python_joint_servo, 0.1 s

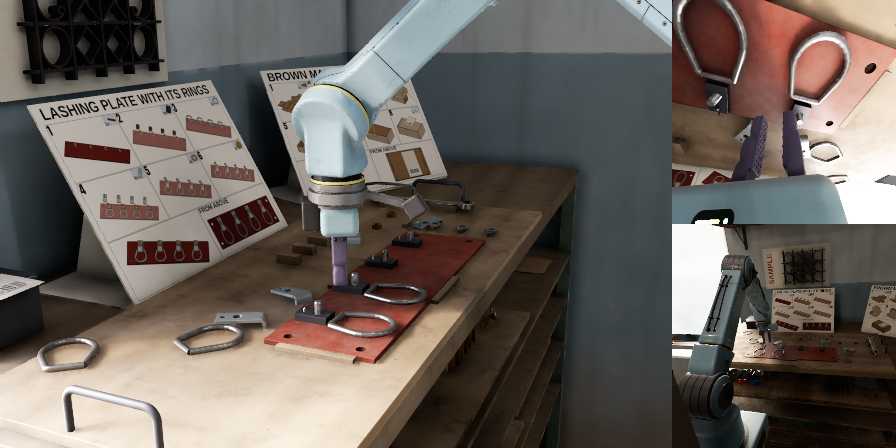R joints 1 42 8 92 -23 54 -31, 616 38 891, 0 -1 -100, -47 88 -1, 19. Torso joints 493. Base. Camera 256 816 1187, 41 -87 -26, -91 -42 -2
arm.servo_j([0.022, 0.736, 0.146, 1.611, -0.405, 0.946, -0.544])
arm.gripper.move(0.019)
torso.move(0.493)
base.move(0.000, 0.000, 0.000)

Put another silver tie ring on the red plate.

arm.servo_j([-0.022, 0.809, 0.227, 1.463, -0.501, 1.051, -0.783])
